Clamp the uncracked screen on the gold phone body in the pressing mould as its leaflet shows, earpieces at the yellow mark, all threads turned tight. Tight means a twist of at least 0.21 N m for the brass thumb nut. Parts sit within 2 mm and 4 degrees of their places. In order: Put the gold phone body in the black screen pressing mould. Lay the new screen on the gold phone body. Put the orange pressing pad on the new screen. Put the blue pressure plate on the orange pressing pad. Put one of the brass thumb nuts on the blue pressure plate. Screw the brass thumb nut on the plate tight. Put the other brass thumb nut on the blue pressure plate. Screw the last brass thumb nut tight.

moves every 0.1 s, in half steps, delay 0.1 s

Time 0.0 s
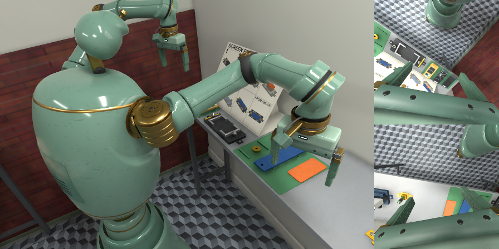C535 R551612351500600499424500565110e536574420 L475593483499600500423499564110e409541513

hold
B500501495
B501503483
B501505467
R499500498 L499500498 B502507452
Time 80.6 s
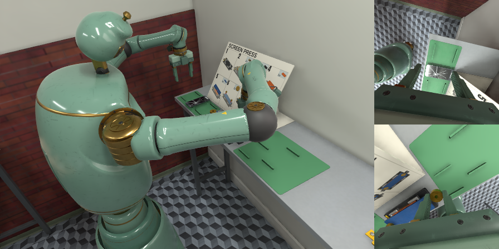C535 R541643440500600500516500401028e529586369 L477631542500600500590500544071e407587555

R475500517502406499500
R476498516502408499500
R476498516500406500500
R475500517500406500500
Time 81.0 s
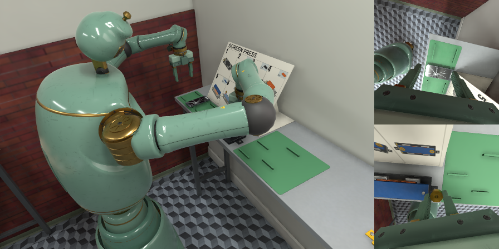C535 R536643443500600500575500433028e529583372 L477631542500600500590500544071e407587555

R477500518500406500500
R477502518502406499500
R476506516502412499500
R479510513500422500500
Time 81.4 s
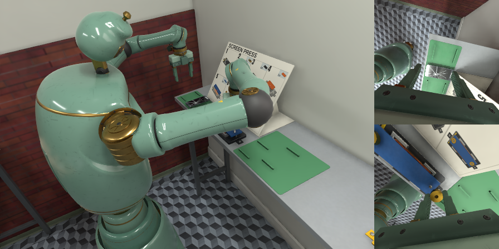C535 R532644447500600500600500496028e528581376 L477631542500600500590500544071e407587555

R485514511500438500500
R490518508501460502500
R493518503501478502500
R498512501
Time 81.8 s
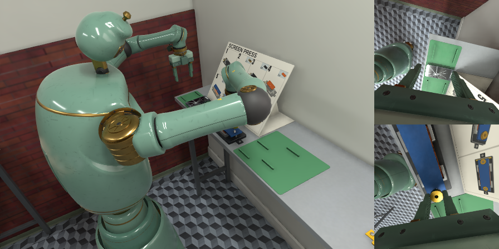C535 R529648450500600500594501535028e528581379 L477631542500600500590500544071e407587555

R498506501
hold
R499500498
hold
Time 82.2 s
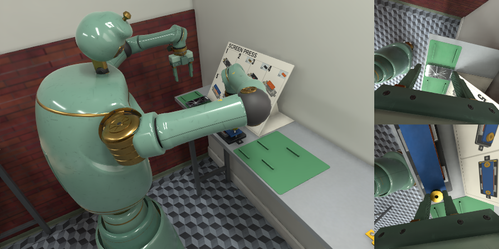C535 R529649450500600500593500537028e528582379 L477631542500600500590500544071e407587555

hold
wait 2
R497502499
R497508499
R497510499
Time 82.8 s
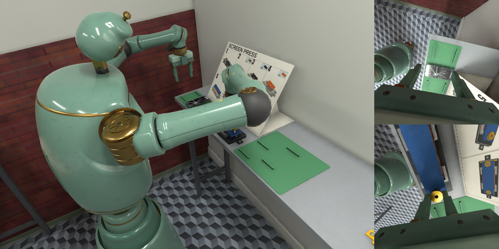C535 R529650450500600500593500537028e528582379 L477631542500600500590500544071e407587555

R499508498
R499504498
hold
hold
R497500499500544500500e502516499
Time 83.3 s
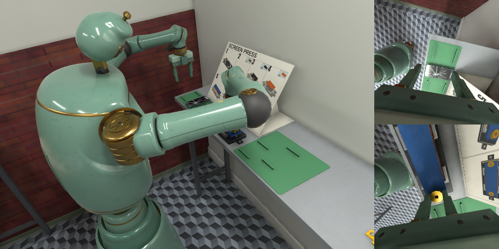C535 R529651450500600500593500537027e528583379 L477631542500600500590500544071e407587555

R497500499498588501500
R497500499498608501500
R497500499500612500500
R500500500500610500500
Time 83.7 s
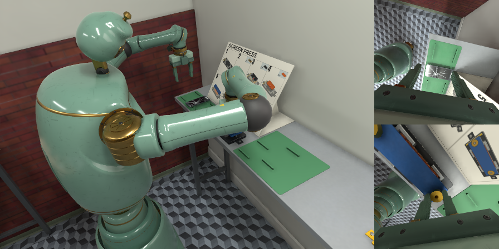C535 R529651450500600500599500487027e528586378 L477631542500600500590500544071e407587555

R500500500499610503500
R500500500501610502500
R500500500500610500500
R500500500500610500500
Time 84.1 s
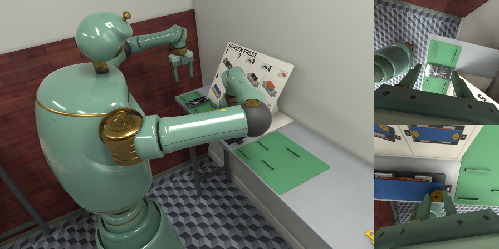C535 R529651450500600500560500420027e529590378 L477631542500600500590500544071e407587555

R500500500500610500500
R500500500500608500500
R502500499500610500500
R502500499499610503500
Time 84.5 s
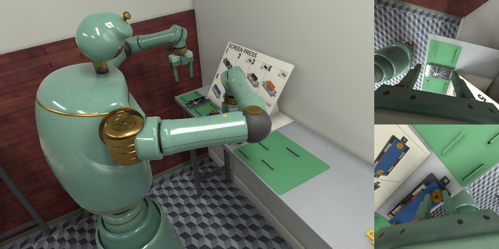C535 R529651450500600501485501401027e529595377 L477631542500600500590500544071e407587555

R502500499499610503500
R502500499500612500500
R502500499500610500500
R502500499498608501500
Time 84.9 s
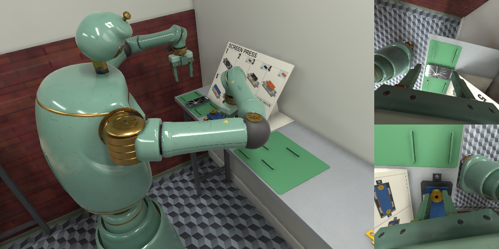C535 R529652450500600500418501443027e528600377 L477631542500600500590500544071e407587555

R502500499498604501500e493532505
R502500499501580502500
R502500499501550502511
R502500499500524500500
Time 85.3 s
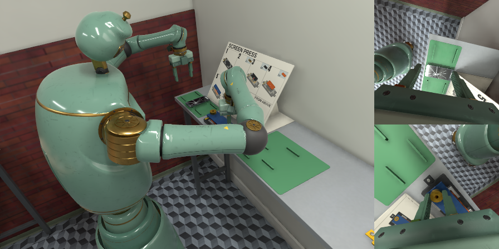C535 R529652450501600500400501510027e527606378 L477631542500600500590500544071e407587555

hold
hold
R497498499500490500500
R497498499500448500500
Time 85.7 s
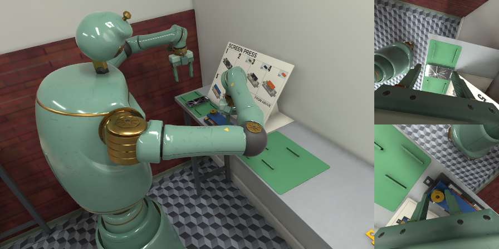C535 R529652449501600500402501521038e527606378 L478631542500600500590500544071e407587555

R499498498502404499500
R500498500502382499500
R500498500500376500500
R500500500500376500500
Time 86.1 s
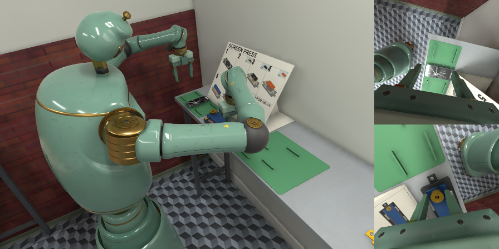C535 R529652449500600500407501464038e528602378 L477631542500600500590500544071e407587555

R497500499502376499500
R497498499502376499500
R497498499502378499500
R500498500502376499500
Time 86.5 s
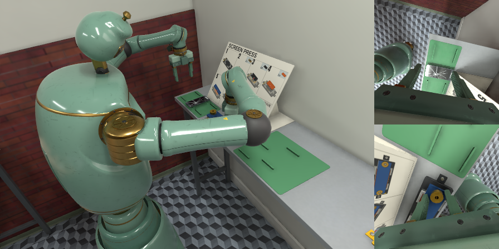C535 R529652449500600500470500405038e528596377 L477631542500600500590500544071e407587555

R500498500502378499500
R499498498501376497500
R497498499501376497500
R497498499500378500500
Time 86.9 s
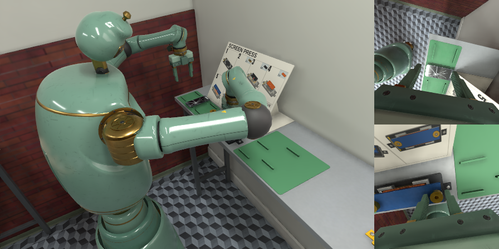C535 R529652450500600500556501417038e529590378 L477631542500600500590500544071e407587555

R500500500500378500500
R500500500500378500500
R499498498502378499500
R497498499502376499500
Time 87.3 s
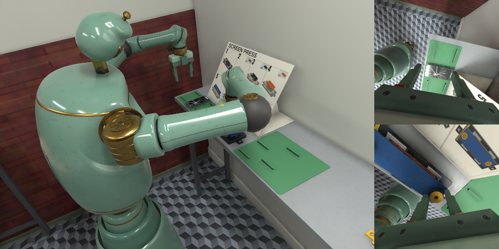C535 R529652450500600500600500491038e528585379 L477631542500600500590500544071e407587555

R498498501502378499500
R500500500500378500500
R499500498500376500500
R499500498500376500500
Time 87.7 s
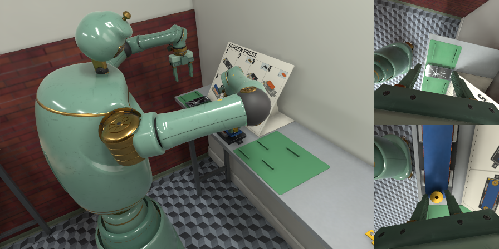C535 R529652450500600500569500572038e528581380 L477631542500600500590500544071e407587555

R499498498500378500500
R498498501500378500500
R498498501502382499500
R500498500500414500500
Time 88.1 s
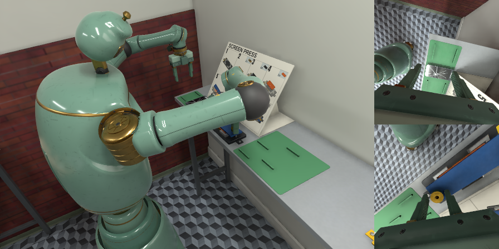C535 R529652450500600499486501599038e527578381 L477631542500600500590500544071e407587555

R499500498500450500480
R500498500500476500500
hold
hold
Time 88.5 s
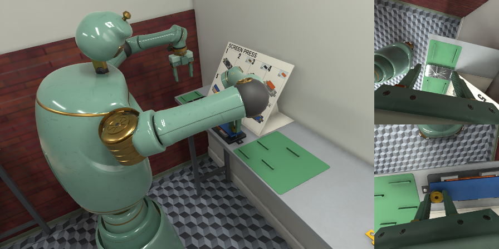C535 R529652450500600500445501583027e527576381 L477631542500600500590500544071e407587555

hold
hold
R499498498500550500500
R499498498500600500500
R500498500500622500500
